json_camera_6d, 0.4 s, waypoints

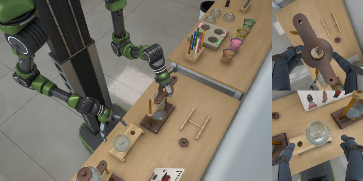R -119 230 1233, 40 84 37, -79 52 -32, 124, tips 0 -71 146, 12 70 147, -12 70 147. L 160 -9 1170, 24 51 83, 38 74 -56, 75, tips 0 46 145, 12 -46 146, -12 -46 146. Base. Camera 1286, -6 -59 -80
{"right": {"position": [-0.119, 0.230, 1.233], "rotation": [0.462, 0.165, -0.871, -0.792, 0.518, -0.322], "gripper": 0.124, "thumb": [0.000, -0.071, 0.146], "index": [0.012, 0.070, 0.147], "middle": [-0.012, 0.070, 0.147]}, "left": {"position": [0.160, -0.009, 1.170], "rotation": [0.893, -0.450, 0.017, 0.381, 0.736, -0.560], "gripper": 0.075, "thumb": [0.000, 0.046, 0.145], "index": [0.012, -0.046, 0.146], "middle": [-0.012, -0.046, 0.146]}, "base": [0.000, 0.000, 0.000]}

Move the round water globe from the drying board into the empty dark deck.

{"right": {"position": [-0.105, 0.258, 1.244], "rotation": [0.463, 0.165, -0.871, -0.792, 0.518, -0.323], "gripper": 0.124, "thumb": [0.000, -0.071, 0.145], "index": [0.012, 0.070, 0.147], "middle": [-0.012, 0.070, 0.147]}, "left": {"position": [0.137, -0.021, 1.184], "rotation": [0.894, -0.447, 0.016, 0.379, 0.737, -0.559], "gripper": 0.061, "thumb": [0.000, 0.019, 0.140], "index": [0.012, -0.021, 0.143], "middle": [-0.012, -0.022, 0.143]}, "base": [0.000, 0.000, 0.000]}
